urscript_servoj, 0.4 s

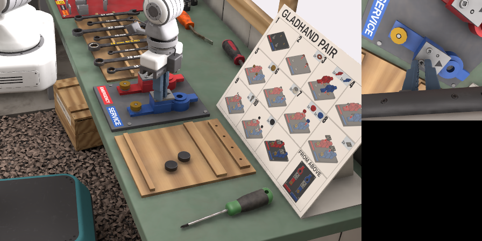R joints 44 28 112 0 40 -1, 413 -339 67, 1 0 -100, 69 73 0, 10. Torso joints 500. Base. Camera 193 -1447 775, 20 80 -57, 98 -20 5
servoj([0.7665, 0.4821, 1.9528, 0.0036, 0.6991, -0.0095])
rq_move(233)
set_torso([0.500])
set_base([0.000, 0.000, 0.0000])

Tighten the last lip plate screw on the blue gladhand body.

servoj([0.7777, 0.4776, 1.9621, 0.0004, 0.6943, 0.9793])
rq_move(254)
